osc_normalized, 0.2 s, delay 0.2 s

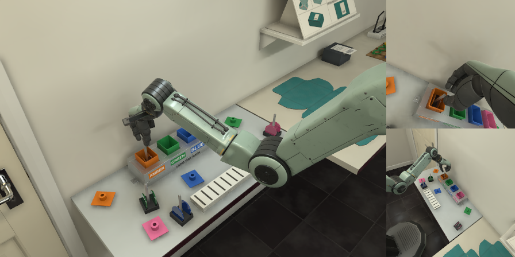R 743 122 165, 1 0 -100, 97 -24 1, 18, tips 19 38 149, 31 75 150, 8 75 150, -14 48 80. Base. Camera 34 570 843, 57 -54 -62, -71 -70 -4

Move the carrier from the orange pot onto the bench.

[-0.001, -0.005, -0.102, 0.000, 0.013, 0.001, 0.68, 0.000, 0.000, 0.000, 0.000, 0.000, 0.000, 0.000, 0.000, 0.000, 0.000, 0.000, 0.000, 0.000, 0.000, 0.000]
